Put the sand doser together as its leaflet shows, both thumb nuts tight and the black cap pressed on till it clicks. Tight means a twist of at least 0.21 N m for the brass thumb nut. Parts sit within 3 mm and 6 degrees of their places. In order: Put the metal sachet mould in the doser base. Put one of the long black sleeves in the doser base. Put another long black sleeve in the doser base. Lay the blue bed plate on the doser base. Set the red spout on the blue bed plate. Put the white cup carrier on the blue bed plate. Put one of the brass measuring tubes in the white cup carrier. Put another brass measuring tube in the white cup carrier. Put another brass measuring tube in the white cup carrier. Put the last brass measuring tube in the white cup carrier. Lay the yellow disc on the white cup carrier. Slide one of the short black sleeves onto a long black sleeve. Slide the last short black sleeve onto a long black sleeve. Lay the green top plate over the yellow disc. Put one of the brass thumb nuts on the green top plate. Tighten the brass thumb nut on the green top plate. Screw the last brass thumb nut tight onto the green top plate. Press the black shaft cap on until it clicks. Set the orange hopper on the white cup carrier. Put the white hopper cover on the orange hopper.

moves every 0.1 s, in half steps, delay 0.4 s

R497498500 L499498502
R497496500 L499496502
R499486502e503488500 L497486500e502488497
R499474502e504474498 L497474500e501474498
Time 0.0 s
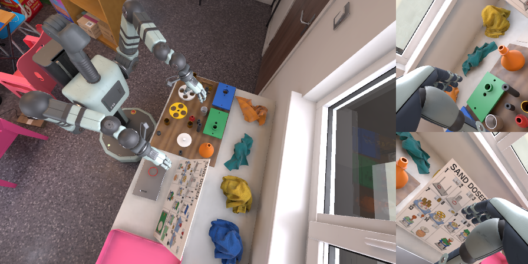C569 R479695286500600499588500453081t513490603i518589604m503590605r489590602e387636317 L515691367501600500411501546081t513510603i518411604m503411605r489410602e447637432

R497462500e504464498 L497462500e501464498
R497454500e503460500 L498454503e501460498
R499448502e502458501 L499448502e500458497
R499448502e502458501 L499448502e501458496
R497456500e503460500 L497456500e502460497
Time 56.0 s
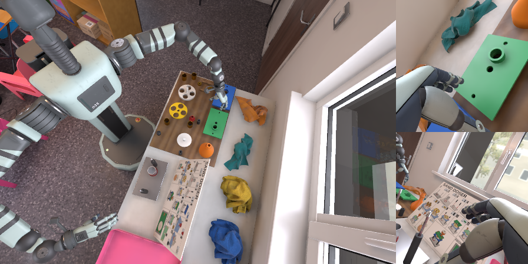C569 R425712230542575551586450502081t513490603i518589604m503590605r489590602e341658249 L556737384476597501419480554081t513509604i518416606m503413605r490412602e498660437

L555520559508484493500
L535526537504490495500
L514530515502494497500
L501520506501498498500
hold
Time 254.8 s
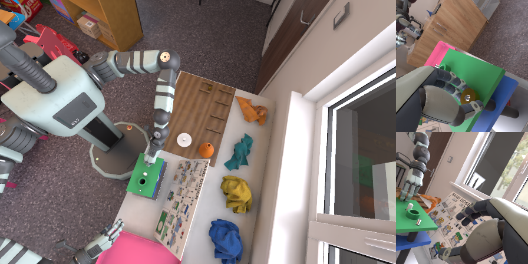C569 R438705222528575560582449525050t513508605i520571605m505571605r492534555e352657224 L466722293500600499548501588020t523476604i519440605m503447604r492464547e486644377

Lt495507500i500494500m501493500r500501502
Lt492506501i501496500m501492500r500501505
Lt491504501m502493500
L500500503500492500500i501501500m502497501r500500505
L500500503500464500500t496501500i501502500m502500501
L500500503500436500500i501503500
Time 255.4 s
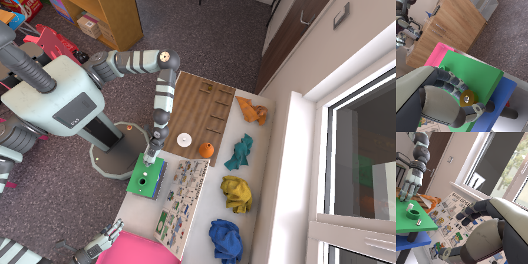C569 R438704222528575560582449525050t513508605i520571605m505571605r492534555e352657224 L465721294500600499549501587031t522481604i518435605m503441605r492466549e486644377

L499498504500422500500e498498499
L498498503502420501500t499500500i500502500m500501500
L497500500502422501500
L498500499500430500500
L500498500498458499500
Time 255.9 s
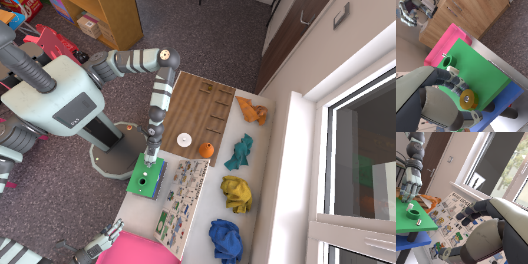C569 R438705222528575560582449525050t513508605i520571605m505571605r492534555e352657224 L465722294500600499518501598035t514484605i520436605m506437606r492466555e486644379

hold
hold
hold
hold
L496500502
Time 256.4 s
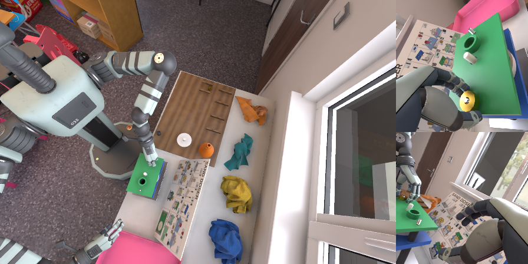C569 R437705221528575560582449525050t513508605i520571605m505571605r492534555e352657224 L465722293500600499462501593034t513484605i520437605m506438605r492466555e483638370

L493500502
hold
hold
hold
Lt500497500i500504500m500504500
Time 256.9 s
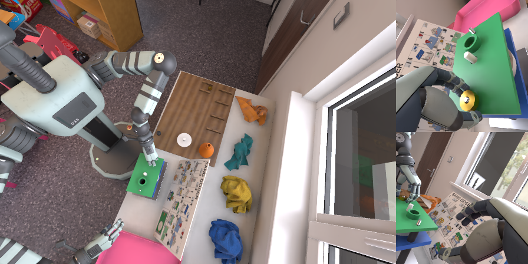C569 R438705222528575560582449525050t513508605i520571605m505571605r492534555e352657224 L465722294500600499462501593034t513484605i520438605m506438605r492466555e483638369

Lt500495500i500505500m500505500
Li500506500m500505500
Lt500495500i500506500m500501500
Lt500495500i500501500
Lt500494499i500504499m500504499
Lt501482494i499510497m499511496r499500498
Lt503472488i498516494m499516493
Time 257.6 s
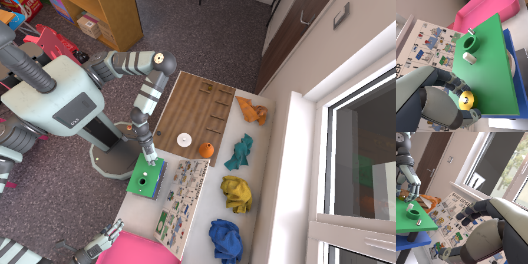C569 R438705222528575560582449525050t513508605i520571605m505571605r492534555e352657224 L465722294500600499462501593027t513480605i520442606m506441606r492466555e483638369

Lt503470487i497517494m499517493r500500498
Lt503470487i497518494m500517493r500500498
Lr500500498
L500498503r500500498
L500498503500522500500r500500498e504502518
L500498503500560500500e504492541
L499498504500588500500r500499498
L498500503500600500500t498470487m499515494r500499498
L495498504500590500500
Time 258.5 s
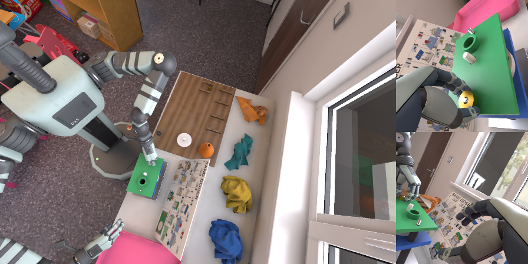C569 R438705222528575560582449525050t513508605i520571605m505571605r492534555e352657224 L465722294500600499462501593021t513477604i520443605m506443605r491466551e483638369

L494498505500552500500t489471487i499519493m500511495r500499498
L495498506t486472488
L495498506500504500500
Lt483472487
hold
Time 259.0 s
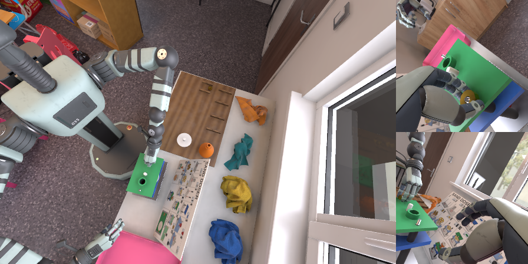C569 R438705222528575560582449525050t513508605i520571605m505571605r492534555e352657224 L465722293501600499534500594018t525475603i519443606m504446604r491465548e484639376

Lt482472487
hold
hold
Lt491482494i499511497m500508497
Lt498497500i500502500m500502500
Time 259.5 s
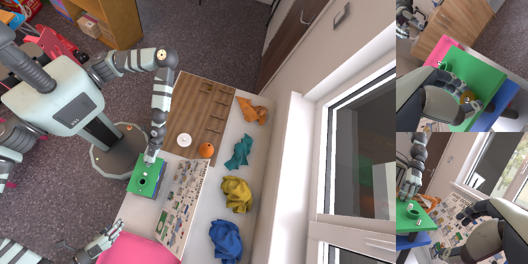C569 R438704222528575560582449525050t513508605i520571605m505571605r492534555e352657224 L465722293501600499540501592018t523475604i519443605m504445605r491464547e484639376

Lt501500500i500499500m501500500
Lt500501500m501499500
Li500499500
Lt498501500m500499500
Lt498504500i500496500m500496500
Lt494508500i500494500m500493500r500501503
Lt492507500i500496499m501493499r500501504
Lt493504500i500499500m501497500r500501504
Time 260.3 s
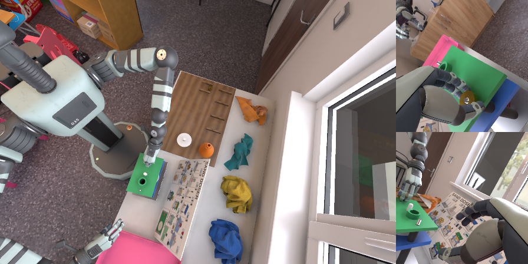C569 R438705222528575560582449525050t513508605i520571605m505571605r492534555e352657224 L465721294501600499540500592023t523478604i520441606m504443605r491464547e484639376

L500500503500486500500t495501500i500501500m501501500r500501505
L499500502500454500500t497499500r500501504
L500498503500426500500r500501504
L499498504500414500500e493488480
L499500502497414500500
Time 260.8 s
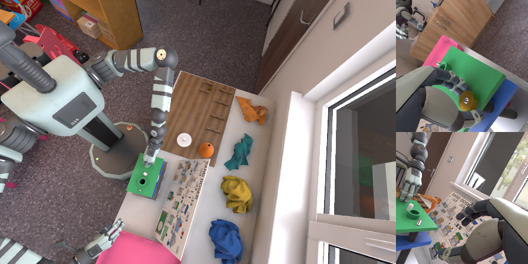C569 R438705222528575560582449525050t513508605i520571605m505571605r492534555e352657224 L465722294501600500539500592036t515485604i520436605m505435605r492465551e484639376

L497500500497416500500
L497498500500430500500
L497498500500460500500
L499498502
hold
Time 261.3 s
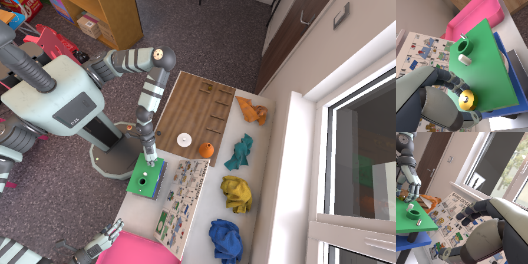C569 R438704222528575560582449525050t513508605i520571605m505571605r492534555e352657224 L465722294500600499470501595034t513484604i520437605m505437605r492466556e482636372

hold
hold
hold
L497500500
L497500500
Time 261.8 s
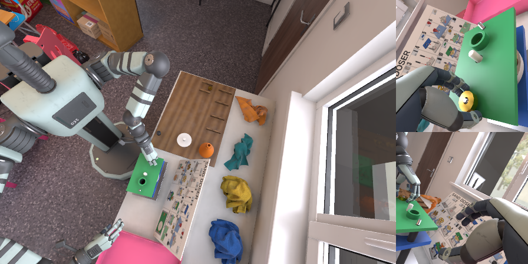C569 R438704222528575560582449525050t513508605i520571605m505571605r492534555e352657224 L465722294500600499447501585034t513484604i520437606m505437605r492466556e477631361

hold
hold
hold
hold
L500498503
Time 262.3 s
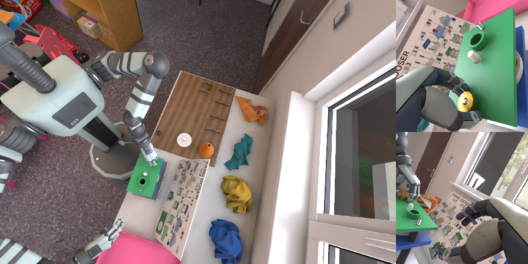C569 R438705222528575560582449525050t513508605i520571605m505571605r492534555e352657224 L464722293500600499447501585034t513484604i520437606m505437605r492466556e477631361

L502498504
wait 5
L502498504
hold
hold
hold
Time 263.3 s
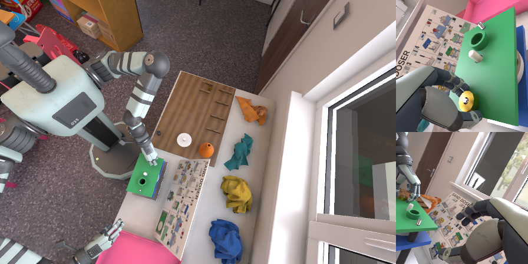C569 R438705222528575560582449525050t513508605i520571605m505571605r492534555e352657224 L465722294500600499447501585034t513484604i520437606m505437605r492466556e477631361

Lt500497500i500504500m500503500
Lt500496500i500506500m500505500
Lt500496500i500506500m500505500
Lt500496500i500506500m500505500
Lt500501500i500501500m500505500
Lt500496499i500504499m500502499
Lt501483495i499510497m500507497r500500498
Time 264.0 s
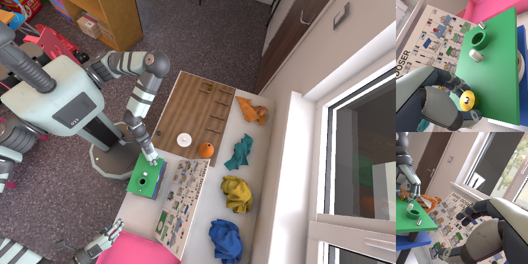C569 R438705222528575560582449525050t513508605i520571605m505571605r492534555e352657224 L465721294500600499447501585029t513482604i520440606m505440605r492466556e478631362

Lt503471490i498515495m499512495
Lt503469488i498517494m499514494r500500497
L498498503i497518494m499515494
Lt503477492i498514496m500511496r500500498
Lt503479493m501510496r500500498
L498498503500520500500r500500498e506498519
L499500504500556500500t503477492r500500498e511494548
L499500504500582500500t503472489i497517494m499513494r500500498
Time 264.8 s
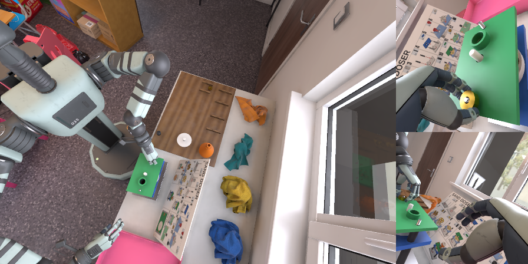C569 R438704222528575560582449525050t513508605i520571605m505571605r492534555e352657224 L465722294500600499447501585021t512478604i520443605m504445605r492466552e478631361

L496498505500596500500t501470487i497519493m499513494r500499498
L496498505497586500500t497471488m500512495r500499498
L495498504497548500500t494472488i498521492
Lt490473489m501509496r500499499
Lt487473488i499522492r500499499
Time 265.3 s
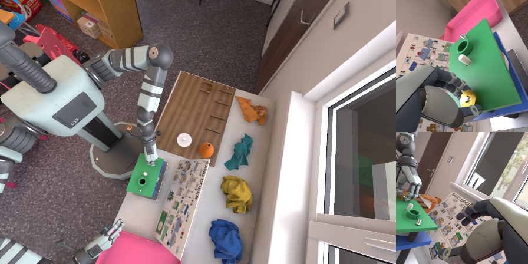C569 R438705222528575560582449525050t513508605i520571605m505571605r492534555e352657224 L465722294501600500488500599020t519477604i520442606m504446604r492466549e480630370

hold
Lt486473488r500499499
Lt485473488i497521493
hold
Lt484472488
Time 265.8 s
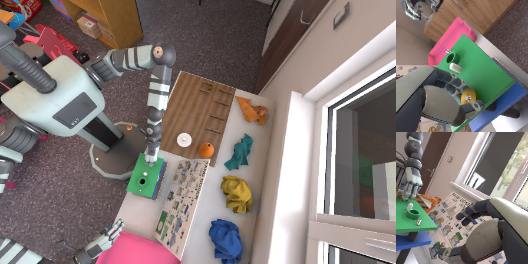C569 R438705221528575560582449525050t513508605i520571605m505571605r492534555e352657224 L466722294501600499517501599018t524476603i520442606m504449604r492465547e482634375

Lt492482494i498513497m501505498
Lt499497499i500503499m500501499
Lt501500500i500500499m500500499
Lt500501500m500499500
Lt499501500i499500500
Lt499501500i500499500m500499500
Lt499504500i500497500m500496500
Lt495507501i500495500m501492500r500501504
Lt492506501i499497500m502491501r500502505
Lt492503501i499500500m503493501r500502506
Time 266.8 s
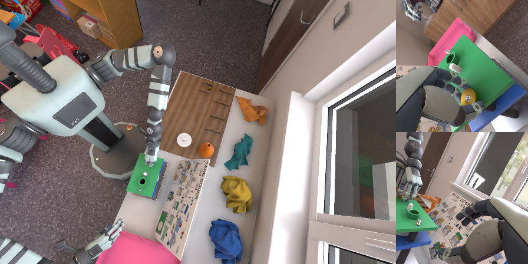C569 R438705222528575560582449525050t513508605i520571605m505571605r492534555e352657224 L466721294501600499518501598023t524478604i521439606m503446604r492464547e482634375

L500500503500488500500t494501500m502498501r500501505
L502500501500454500500m501501500
L499498502500424500500t498500500r500500502
L498498503500414500500
L497498500499428502500r500500501
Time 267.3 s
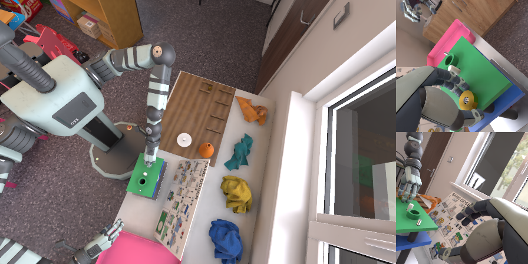C569 R437704222528575560582449525050t513508605i520571605m505571605r492534555e352657224 L465721294500600499517501598036t516484605i521436606m505436605r492466552e482634375

L498496499497462500500
hold
hold
hold
hold
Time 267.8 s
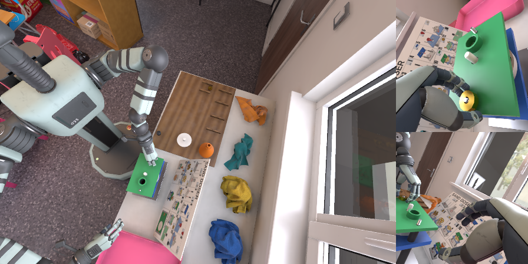C569 R437705222528575560582449525050t513508605i520571605m505571605r492534555e352657224 L465721294500600498456501590035t513484605i520437606m506437605r492466555e476627364

hold
L497500500
hold
L499500504
hold
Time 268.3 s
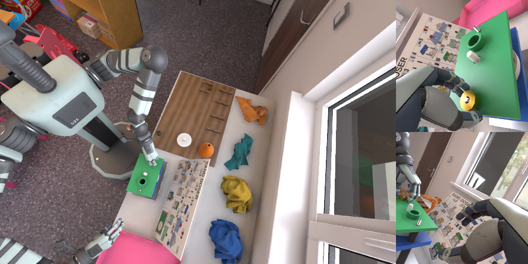C569 R438704222528575560582449525050t513508605i520571605m505571605r492534555e352657224 L465721294500600498455502589035t513484605i520437606m506437605r492466555e476626363

hold
Lt500498500i499502500m500501500
Lt500495500i499506500m500505500
Lt499495500i500506500
Lt499495500i500506500m500505500
Lt500495500i500502500m500505500
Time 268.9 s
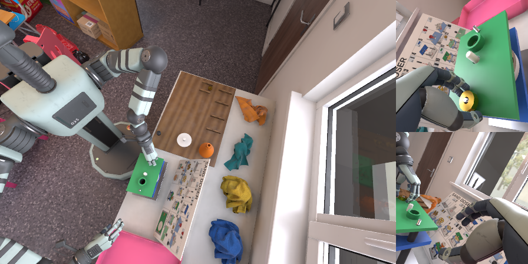C569 R438705222528575560582449525050t513508605i520571605m505571605r492534555e352657224 L465721294500600498455502589035t513484605i520437606m506437605r492466555e475627363

Lt501490497i499506498m500504498r500500499
Lt502479493i499512496m499509496r500500498
Lt504469487i498517494m499515493
Lr500500498
Lt504469487i497518494m499515494r500500498
Lt504470487r500500498
Lr500500498
L500498503500502500500
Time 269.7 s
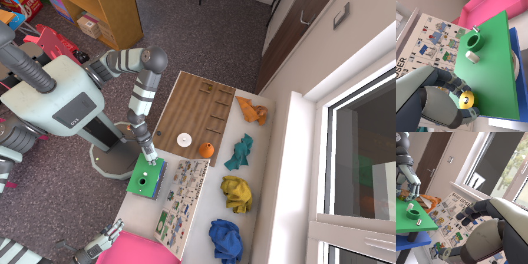C569 R438705222528575560582449525050t513508605i520571605m505571605r492534555e352657224 L465722294500600498455502589022t512477604i520443605m505443605r492466553e476627362

L500498503501532498500r500500498e509502524
L500500503501568498500
L502498504500588500500
L500498503498592499500t500470487r500499498
L498498503498564499500
L495498504500526500500t491472487i499520493m502510495r500499498
Lt488473488i499521493
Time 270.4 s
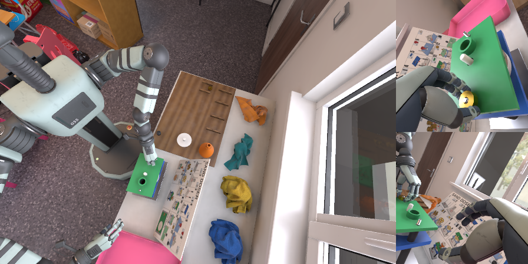C569 R437704222528575560582449525050t513508605i520571605m505571605r492534555e352657224 L465722294501600499478501598021t516477604i519443605m503444605r492466550e478628368

Lt486473488r500499499
hold
Lt485472487m501509496
Lt484472487i498520493
hold
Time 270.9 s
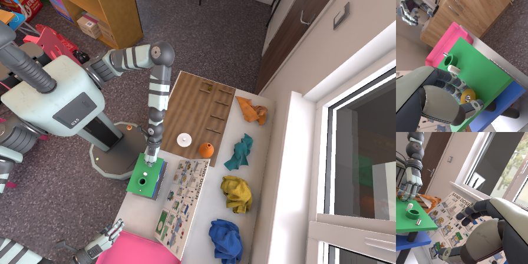C569 R438705221528575560582449525050t513508605i520571605m505571605r492534555e352657224 L466722294501600498523501597018t524475603i520442606m504448604r492465548e481631374

Lt490475489i498517494m501508496
Lt496490497i499507498m500504498
Lt501500500i499500500m500501500
Li499500500m500499500
Lt499501500i500499500
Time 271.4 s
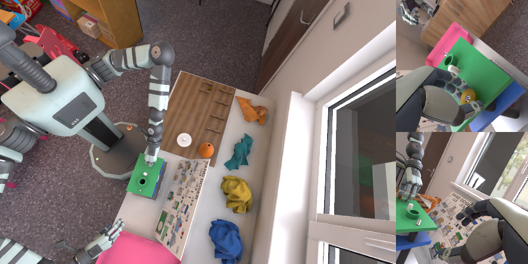C569 R438705222528575560582449525050t513508605i520571605m505571605r492534555e352657224 L466722294501600498523501597019t523476604i521442606m504447604r492464547e481631374

L492498504500502500500m501498500
Lt499502500i500498500m501498500
Lt497507500i500495500m501495500r500501502
Lt493508501m501492500r500501504
Lt492506501i500498500m501492500r500502505
L500500503t493502500m501496500r500501505
Lt495500500m501500500r500501504
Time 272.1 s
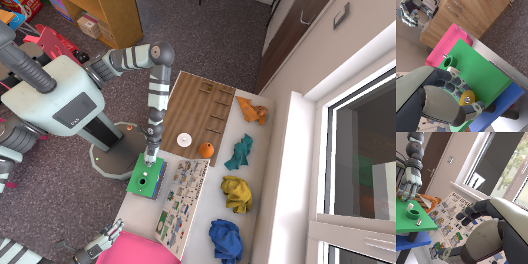C569 R438705222528575560582449525050t513508605i520571605m505571605r492534555e352657224 L465721294501600498524502597024t524478604i520439606m504443605r492464547e481631374

Lt497500500m500501500r500500503
hold
Lt499500500
hold
hold
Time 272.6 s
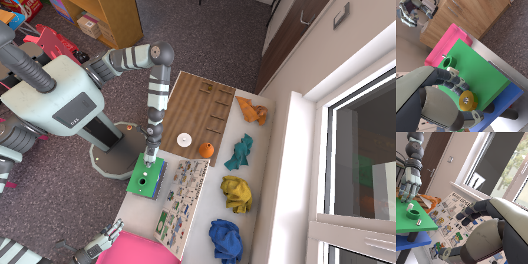C569 R438705222528575560582449525050t513508605i520571605m505571605r492534555e352657224 L465722294501600498524501597037t515485604i520436606m506435605r492466553e481631373

hold
hold
L500498503
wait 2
L500476503t500501500m500499500
L504456508500498500500t500504500i500497500m500496500
L519458532500490500500
L535474559500480500500
L548488579500474500500
L555498587500470500500
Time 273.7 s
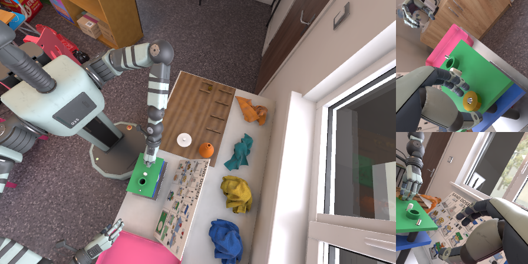C569 R438705222528575560582449525050t513508605i520571605m505571605r492534555e352657224 L465718294501600498524501597037t513485605i520436606m505435605r492466555e480630374

L556502588501470498500
L555504589503470500500e488526592
L555504589503468500500
L554504588501468498500
L554504588500470500500
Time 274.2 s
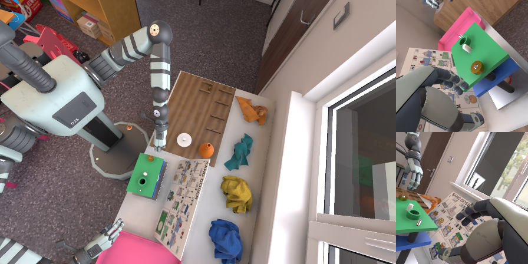C569 R438704222528575560582449525050t513508605i520571605m505571605r492534555e352657224 L476714312501600498502502600044t513489605i520433606m505432605r492466555e478628394

L555506589500470500500e472556584
L555508589503468500500e474588581
L555510589503468500500e475632574
L554514588503470500500e472654554
L552516590503470500500e467636533
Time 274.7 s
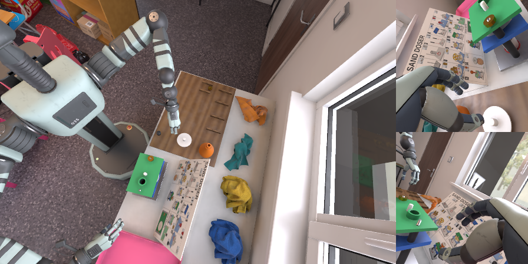C569 R438704222528575560582449525050t513508605i520571605m505571605r492534555e352657224 L491715336501600498473502596044t513489605i520433606m505432605r492466555e472637420

L551518589503468500500e466584522
L550522590503468500500e462544524
L551524589503470500500e469518521
L552524587503470500500
L552526584501470498500
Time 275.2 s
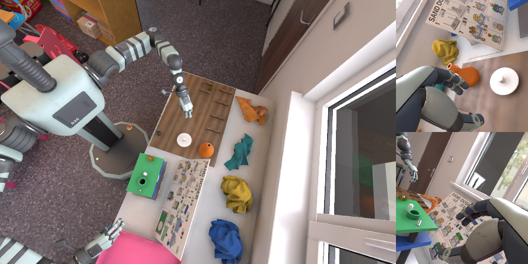C569 R438704222528575560583449525050t513508605i520571605m505571605r492534555e352657224 L506719359501600499447502585044t513489605i520433606m505432605r492466555e464673438

L552530584501470498500
L550534583503470500500
L548534582501470498500
L548536582501472498500
L547536581501472498500
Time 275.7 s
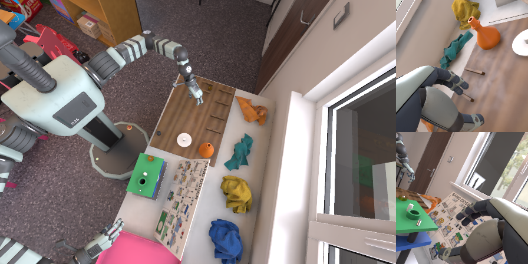C569 R438704222528575560582449525050t513508605i520571605m505571605r492534555e352658224 L521727382500600499425501566044t513489605i520433606m505432605r492466555e455682443

L548536579501472498500e506502495
L548538582501470498500e510500493
L548536579501470498500e517492490
L546534575501472498500e524486488
L544536571501474498500e532478484
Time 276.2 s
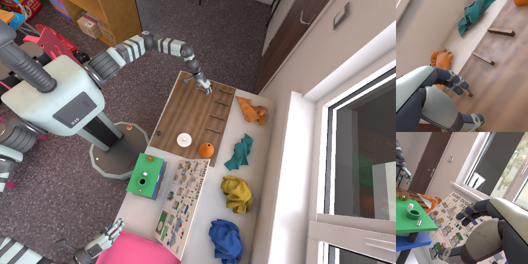C569 R438704222528575560582449525050t513508605i520571605m505571605r492534555e352658224 L535737405500600500410500543044t513489605i520433606m505432605r492466555e452685444

L537536561501478498500e536470482
L521532538501486498500e526480485
L507530518
L498518503
hold
